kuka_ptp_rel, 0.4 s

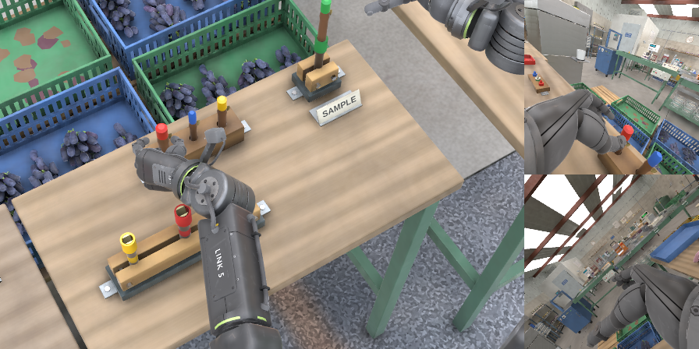R joints 41 65 -39 141 3 -62 157, 520 -188 451, 73 68 -5, 68 -73 1, 81, tips 13 -10 103, 18 89 104, 3 90 105, -11 90 102, -24 88 86. L joints 45 13 -57 66 -9 -43 130, 707 33 134, 57 -61 -56, -73 -68 1, 19, tips 13 -17 104, 12 -62 105, 5 -37 62, -8 -34 56, -18 -33 50. Torso joints 800. Camera 149 473 1238, 31 -39 -87, -76 -65 2

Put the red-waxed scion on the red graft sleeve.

R: PTP_REL {A1 -0.02, A2 0.03, A3 0.01, A4 -0.02, A5 0.00, A6 0.05, A7 0.02}
L: PTP_REL {A1 0.35, A2 -1.50, A3 0.00, A4 -2.68, A5 -0.92, A6 1.19, A7 0.53}
L: GRIP(19.3)
